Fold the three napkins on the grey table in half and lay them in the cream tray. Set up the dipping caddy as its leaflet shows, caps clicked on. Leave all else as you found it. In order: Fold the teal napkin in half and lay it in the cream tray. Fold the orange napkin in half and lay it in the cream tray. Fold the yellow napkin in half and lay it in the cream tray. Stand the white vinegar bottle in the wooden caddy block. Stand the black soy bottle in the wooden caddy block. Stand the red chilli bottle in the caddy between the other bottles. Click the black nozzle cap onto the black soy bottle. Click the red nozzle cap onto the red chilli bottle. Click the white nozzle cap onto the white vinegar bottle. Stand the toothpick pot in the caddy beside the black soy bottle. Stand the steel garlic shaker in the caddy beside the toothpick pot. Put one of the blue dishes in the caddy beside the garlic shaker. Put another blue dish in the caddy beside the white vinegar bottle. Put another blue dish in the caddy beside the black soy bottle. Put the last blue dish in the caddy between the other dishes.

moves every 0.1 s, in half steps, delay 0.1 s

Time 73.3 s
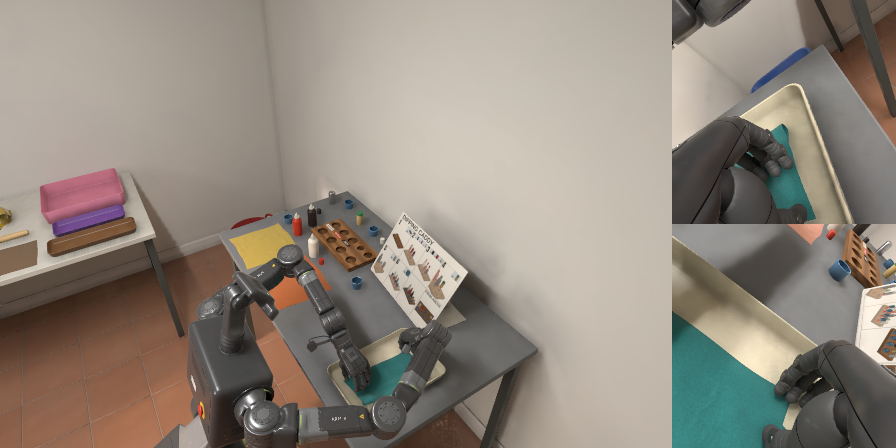C536 R555818489501600498451502587029t515525624i521569625m504569625r488570622l472572609e526780408 L505818461502600497437504578036t515479624i521428626m504427625r487427621l472425610e451760550

hold
hold
hold
R500500498t500501500r500498500l500498500 L500502498t500499500i500502500m500502500r500502500l500502500
Rt500507499i500497500m500498500r500494500l500494500 L501502496t500497500i500503500m500501500r500507500l500506500
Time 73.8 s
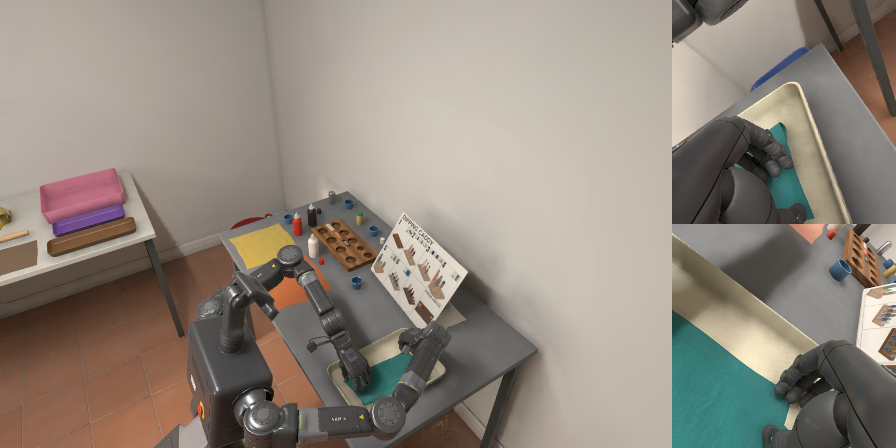C536 R555818489501600498451502587029t515524624i521569625m504569625r488570622l472572609e525780408 L505818461502600497437504578035t515478624i521428626m504427625r487427621l472425610e451760550

R501500496t501513497i500494499m500497499 Lt501491499i500505499m500502500
Rt501517495i500491498m500495499r500495500l500496500 L501502496t501488498i500506499m500502500r500505500l500505500
R501500494t501514496i500492498m500495499r500497500l500497500 L503500495t502485496i500508498m500504499r500503500l500503500
Rr500497500 L503500495t501487497i500508499m500505499r500503500l501503500
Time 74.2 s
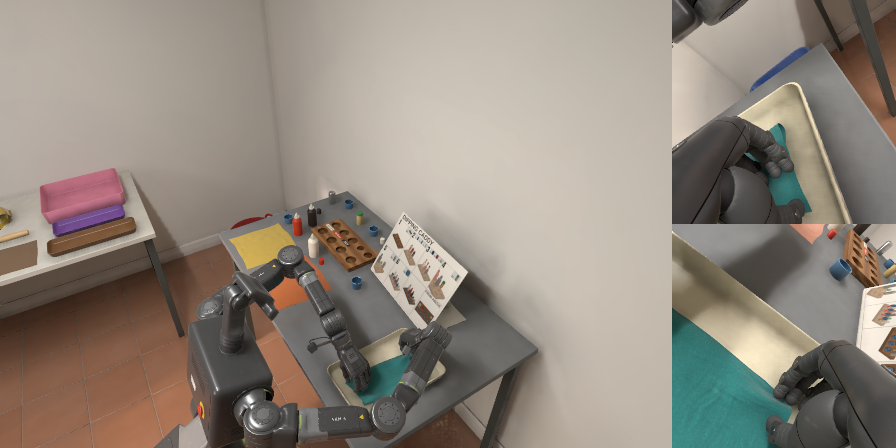C536 R556819488501600498451502587009t516539621i521562624m504565624r488564622l472566609e526780408 L505819460502600497437504578022t515469623i521434625m504430625r487434621l472431610e452761549

R499498496i500497499m500497499l501497500 L501498496t501491498i500506499m500505499r500503500l501503500
R499498496t500503500i500497500m500498500r500497500l501497500 L501498496t500494499r500503500l500503500
R499498496m500498500 Lt500496499i500503499m500504500r500503500l500504500
R499498496t500503499i500496499m500498500r500498500l500498500 L502496498t500496499i500504499r500504500l500504500
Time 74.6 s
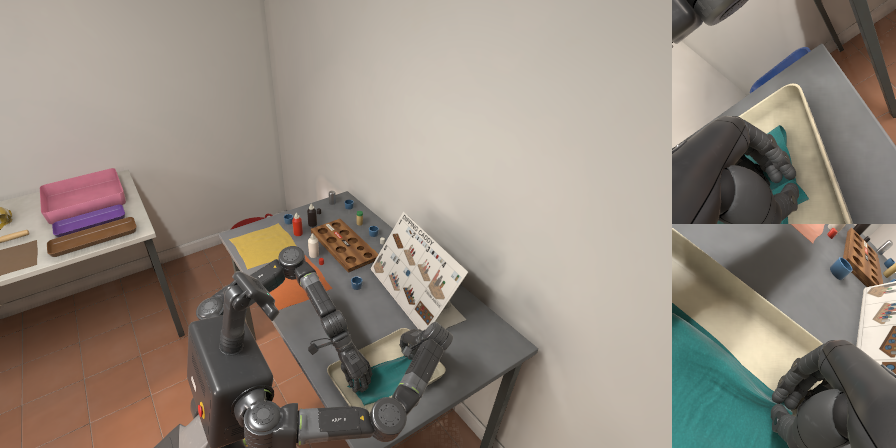C536 R556819488501600498451502587001t516544620i521559623m504561624r488561622l473563609e526780407 L506819459502600497437504578005t517459620i521441624m504435624r487437621l473435610e453761549

R499498496t500504499i500495499m500497500r500497500l500497500 L501496496m500503500
R501498496 L501498496t500497500i500503500m500503500r500503500l500502500
R501498496m500498500 L501498496t500496499i500504499r500502500l500502500
Rt500505499i499495499m500498500r500498500l500498500 L501498496m500502500r500502500l500502500
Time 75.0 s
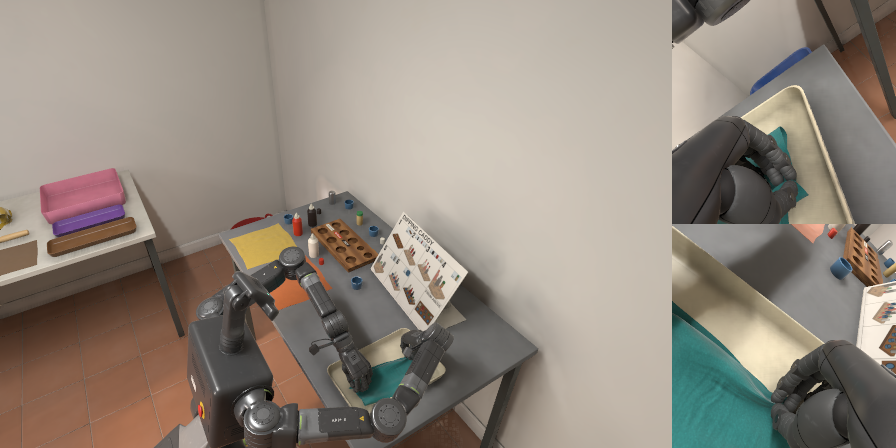C536 R556819487501600498451502587000t516545620i521558624m504559624r488557622l473559609e526780407 L507819459502600497437504578001t516457620i521443623m504439624r487441621l473439610e453761548

R499498496i499494498 L501498496t500495499i500505499m500503500r500502500l500503500
R499500496t501506498m500498500r500498500l500498500 Lt500495498r500502500
Ri500493498m500498500r500498500l500498500 L500498500t500494498i499506499r500502500
Rt501506498 L500498500t500493498i499507498m500503499r500502500l500502500
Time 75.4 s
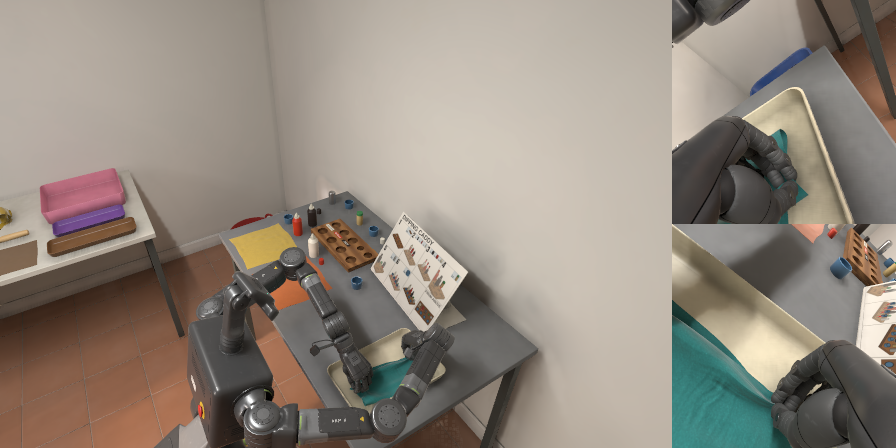C536 R557818486501600498451502587000t516545621i520558624m504557624r488555622l473557609e526780407 L507819458502600497437504578000t516457621i521443624m504442624r487444621l472442610e454761547

Lr500502500
Rt501507497m500498499r500499500l500499500 Lt500492497i500507498r500502500
Ri500492497 Lm500503499l500501500
Lt501492497r500501500
Li500508497r500501500l500501500
Ri499492498 Lt500491497
hold
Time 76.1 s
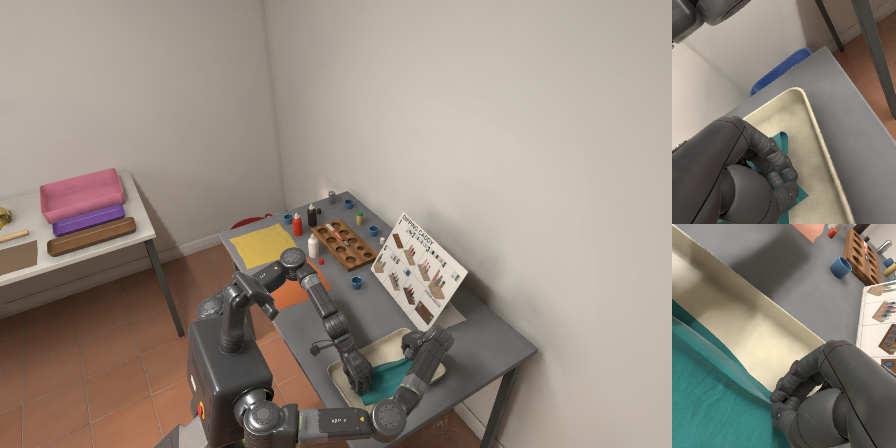C536 R557818486501600498451502587000t516546621i521557625m504555623r488553622l472555609e526780407 L507819458502600497437504578000t517457622i521443625m504443624r487447622l472445610e454761547

hold
Rm500499500r500499500l500499500 Lm501503499l500501500
Li499509497r500501500
Rt501507498m500499500 Lt500491496
hold
Ri499492497m500499500
R498500500m500498500r500499500l500499500
hold
Rt501507497 Lm500503499
Ri500491497 L498500500
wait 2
R498498500m500498499
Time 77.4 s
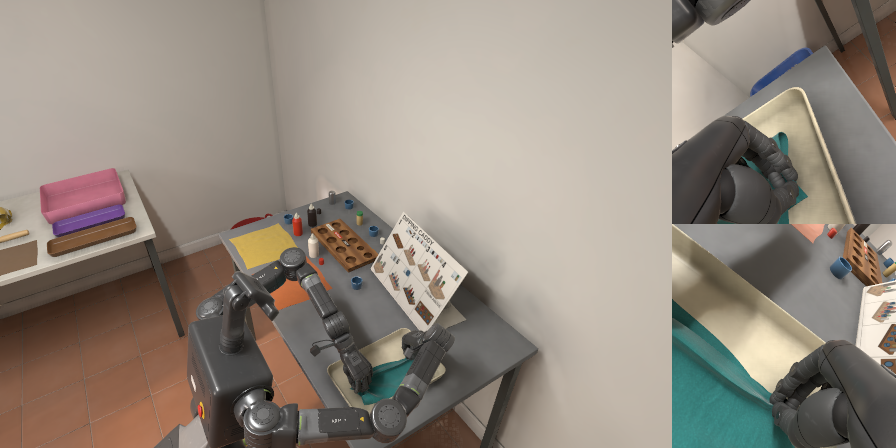C536 R557818486501600498451502587000t515547621i521556625m504554624r488552622l472553609e526780407 L508819458502600497437504578000t517457622i521444625m504443624r487448622l472446610e454761547

R498494500r500499500
R498492500
R498488500 L496500501
R496486501t502506498
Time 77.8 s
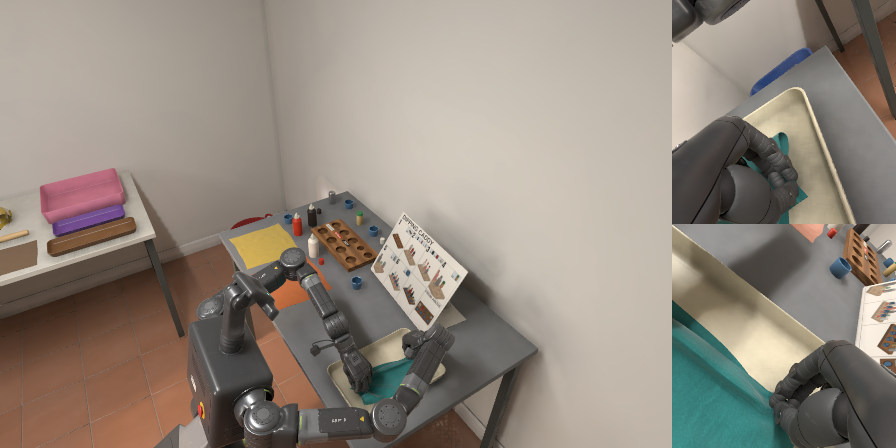C536 R557818486501600498451502587000t514549620i521554625m504553624r488551622l472553609e526780407 L507819458502600497437504578000t517457622i521444625m504443624r487448622l472446610e454761547

R496484501
R496484501
R498486500l500499500
Ri499492497
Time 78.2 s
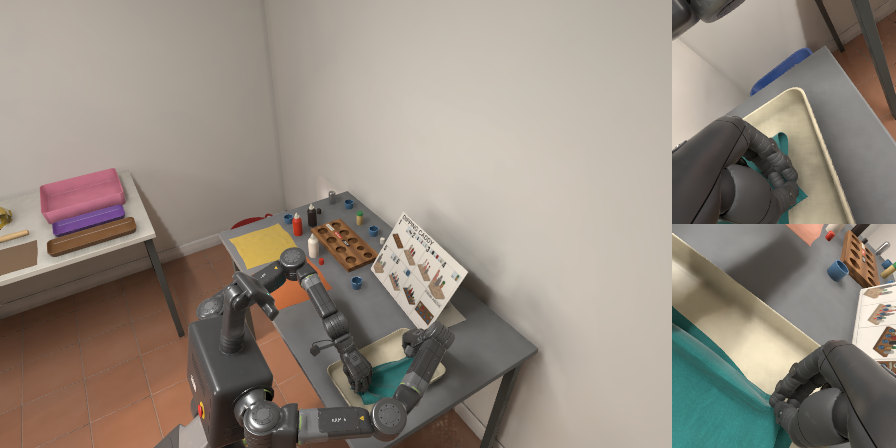C536 R557815486501600498451502587000t514549621i522555625m504553624r488551622l472553609e526779407 L507819458502600497437504578000t517457622i521444625m504443624r487448622l472446610e454761547

hold
R496496501
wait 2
L501500496495498497500t500492497i500507497r500499500l500499500
L502498491492498493500t499499500i500503499m499500500r500496500l500496500
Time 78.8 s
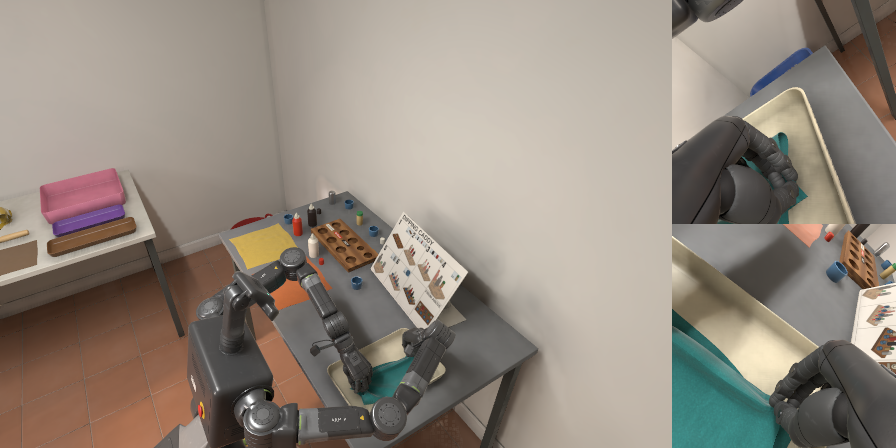C536 R557815486501600498451502587000t514549621i522555625m504553624r488551622l472552609e526779407 L507819458502600497437504578000t517457622i521444625m504443624r487448622l472446610e454761547

L500496492490500490500t499511502i500494500m500493501r500492500l500492500
L497496497490500490500t498510503i500496501m500496501r500492500l501494499
L497496503490500492500t499516502i500490501m500492501r500491500l501492500
L495498507493500495500t499508501i500497500m500498500r500496500l500496500
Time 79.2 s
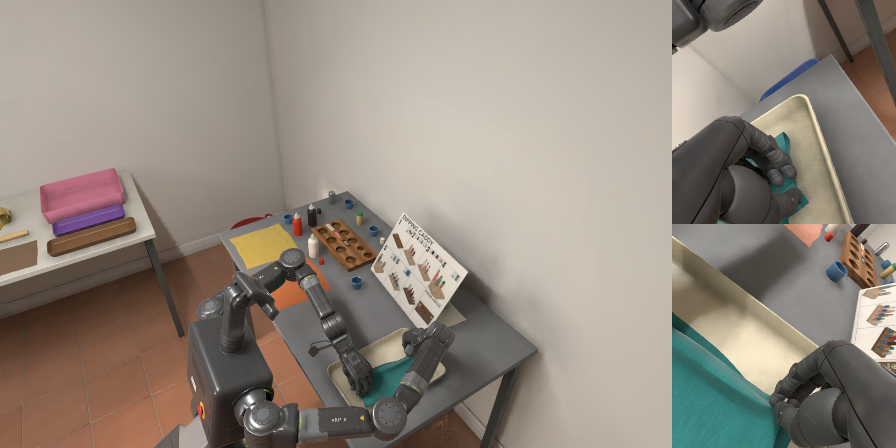C536 R557815486501600498451502587000t514549621i522555625m504553624r488551622l472552609e526779407 L508818456509599490437514577013t515466624i521438626m504438625r487439621l473438609e452764549

L494498511t500513501i500493500m500494500r500493500l500491500
L494500510t500512500i500495500m500495500r500494500l500493500
L492500512t500512500m500495500e492494508
L492502512t499510500e492498510
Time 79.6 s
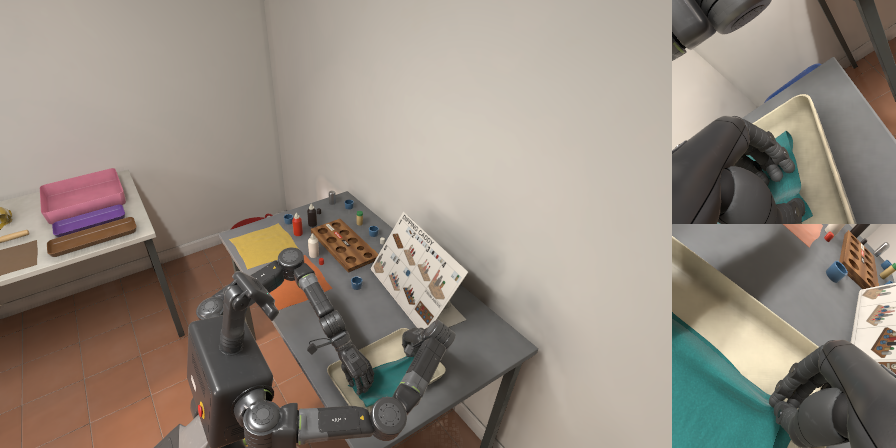C536 R557815486501600498451502587000t514549621i522555625m504553624r488551622l472552609e526779407 L508818458509599488438515577028t515475624i521432626m504432625r487432621l473429609e451764551

L491502514r500499500e490500510
L491502514
L491502516t500505501
L491502514t500503501
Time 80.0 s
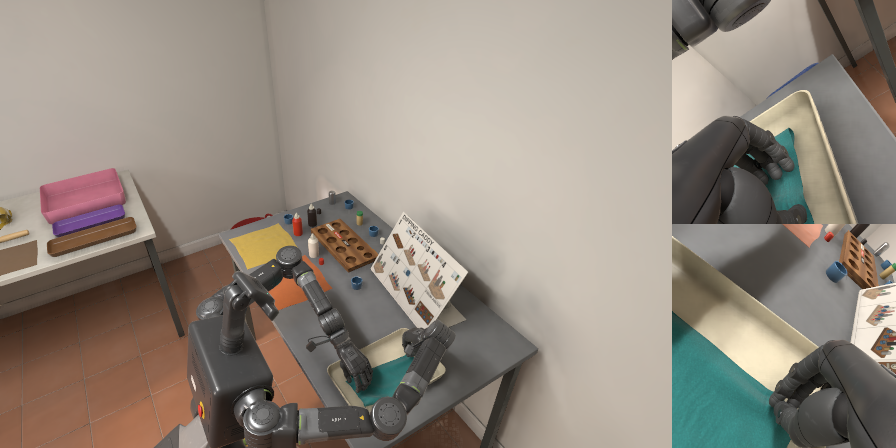C536 R557815486501600498451502587000t514549621i522555625m504553624r488551622l472552609e526778407 L507818461509599488438515577033t515479624i521431626m504431625r487430621l473429609e449764553

Rt501491504i499499501m500500502r500497500l500497500 L491502514t500502501
Rt501494504i499496501m500498502r500498500 L491502514t500502501
Rt501493503i499498500m500501501r500501500l500501500 L491502514t500502501
Rt501506498i500493497m500497498 L491502514
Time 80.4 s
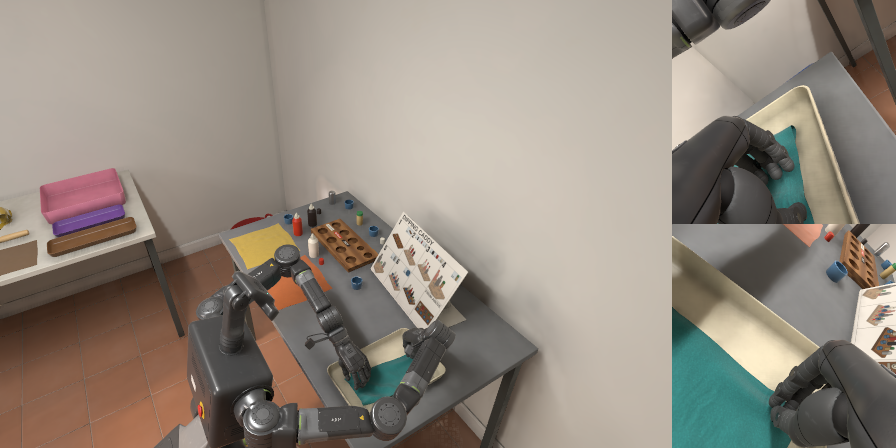C536 R557815486501600498451502587000t514543624i521554626m504553626r488549622l472550610e526779407 L506818463509599488438515577031t515477624i521431626m504431625r487430621l473429609e447764555

Rt502514495i499490496m501495498 L492500510t499502501
L495498505
Rt501503499i500496499m500499500
Rt501502500i500496499 L498500500500500498500
Rt501502499i500497499
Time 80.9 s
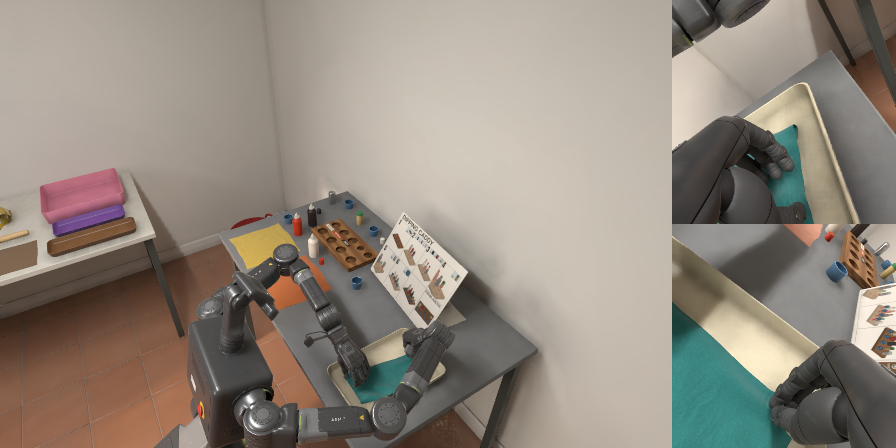C536 R557815486501600498451502587000t514544624i521553626m504551625r488551622l472553610e526779407 L505818464509599488438515577031t515477625i521431626m504431625r487430621l473429609e446764556

Lt500501500
hold
Ri500497499 L498494500
R497498503t501503499 L498490500t500501500
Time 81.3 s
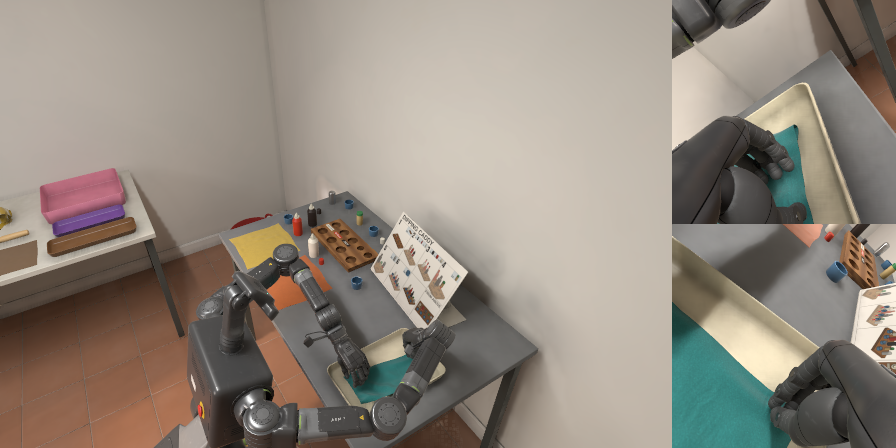C536 R557815486501600498451502587000t514543624i521553626m504551625r488551622l472553610e526778407 L505818464510599488438516577031t515477625i521431626m504431625r487430621l473429609e446764557

R495496505502500502500t501502499i500498499 L498480500t500499500
R494496510505500503500t501498500i500501499m500502500r500503500l500503500 L498470498
R492496512507500503500t500494500i500505500m500505500r500506500l501505500 L498468498l500499500
R491498514507500503500t500491501i500507500m500508500r500508500l500506500 L497476497502502502500
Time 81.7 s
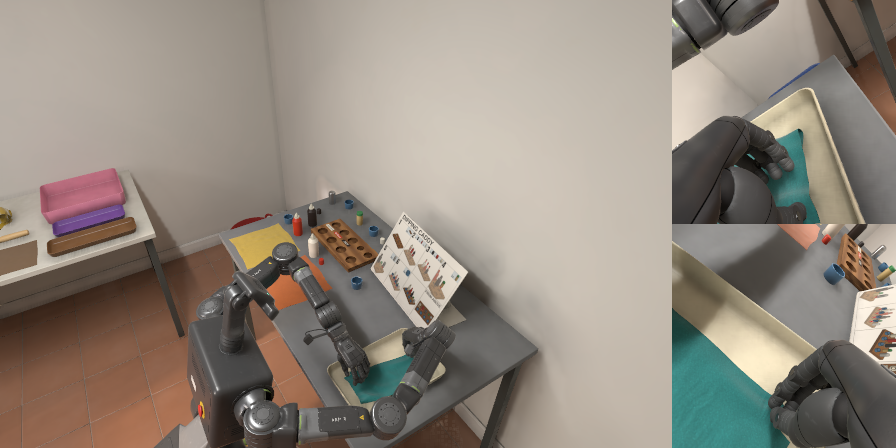C536 R556815487500600500451500587000t514542623i521553625m504552625r488552622l472554609e526779407 L505814464510599488438516577031t515477625i521431626m504431625r487430621l473429609e445762557

R491498514507500505500t500493501i500505500m500506500l500506500 L499484496505504503500t500501500i500498500m500499500r500498500l500498500
R491498516507500505500t501494501i500505500m500506501r500506500l500506500 L499480494505508503500
R491496516507500505500t501496500i500504500m500504500r500505500l500506500 L500476492507510505500t500502500i500498500m500498500r500498500l500498500
R491496516509500504500t500495500i500505500m500505500r500505500l500506500 L500472490507512505500m500498500
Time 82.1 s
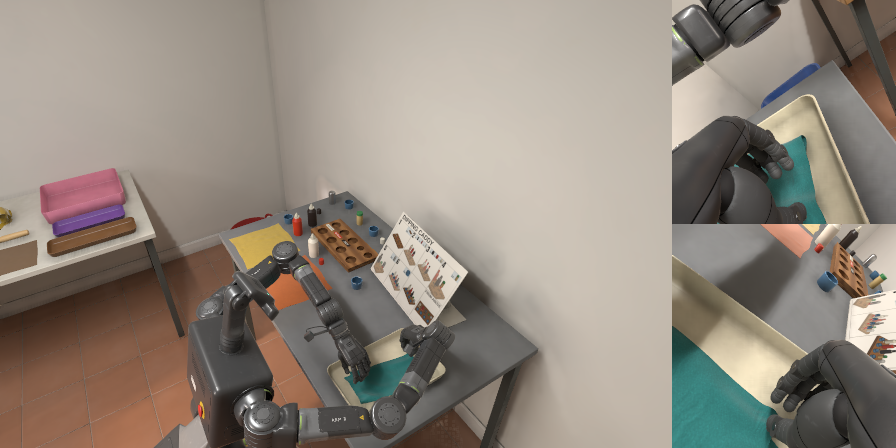C536 R555814491497600505451495587011t515534624i521560625m504560625r488561622l472562609e525780408 L505810464508599490440513579033t515477625i521429626m504430625r487429622l473427609e446760555

R491496514509500504500t500496500 L500472490510512506500t500502500i500498500m500497500r500498500l500498500
R493498514507500505500t500495500i500504500m500505500r500504500l500505500 L500472490510512506500m500498500
R491498514507500505500t500496500i500504500m500504500r500504500 L500472490510510506500t500502500i500498500m500498500r500498500l500498500e516482478
R493498514507500503500t500496500i500504500m500504500r500504500l500504500 L498474490507510505500e512482481
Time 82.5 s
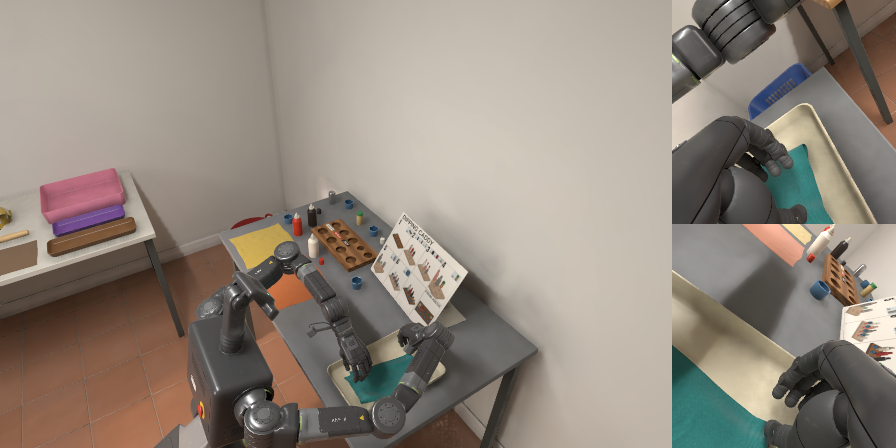C536 R554814494494599510452488587022t515528624i521565625m504566625r488566622l472568610e525782409 L505805462503600496446505584037t515479625i521427626m504427625r487427622l473425609e449757552

R492496512507500503500t500497500m500503500r500503500l500503500 L498476492505510505500i500499500r500499500
R494496510 L497482495505508503500l500499500
R495502505 L497490497
R496510501
